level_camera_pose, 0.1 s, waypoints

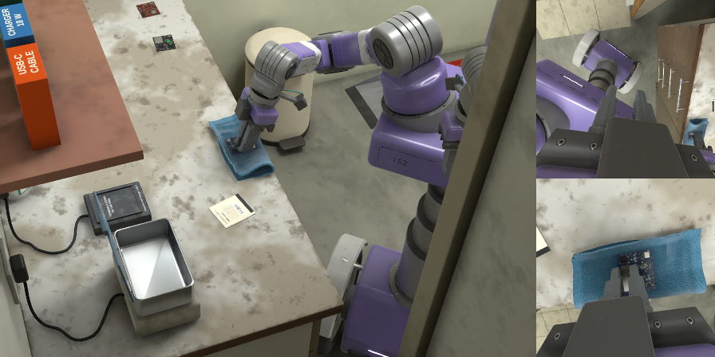R -6 1293 1293, -28 96 -11, -37 0 93, 13. L 386 1087 1037, 0 100 0, -100 0 -5, 27. Camera 2164, 3 74 68, 100 -4 0
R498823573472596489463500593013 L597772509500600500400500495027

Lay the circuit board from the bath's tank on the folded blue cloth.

R498824573473596490464500593009 L596772509500600500400500494027
